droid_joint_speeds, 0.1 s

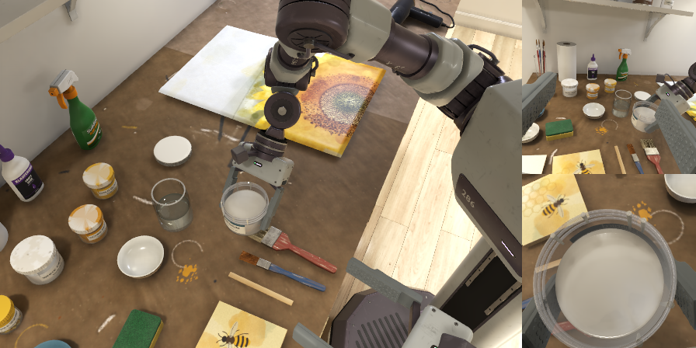R joints 126 2 139 130 69 -13 -70, 496 -222 124, 50 43 -76, 64 -76 -1, 90. L joints 54 62 -28 142 -37 -9 -86, 468 86 367, 54 -84 -7, -83 -53 -14, 104. Torso joints 717. Camera 603 244 832, -19 -61 -77, -95 30 -1

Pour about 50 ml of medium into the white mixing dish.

[-0.12, -0.57, -0.05, -0.31, -0.13, -0.42, 1.35, 0.17, 0.03, -0.01, -0.01, 0.01, -0.02, -0.01, 0.02, 0.00, -0.002]
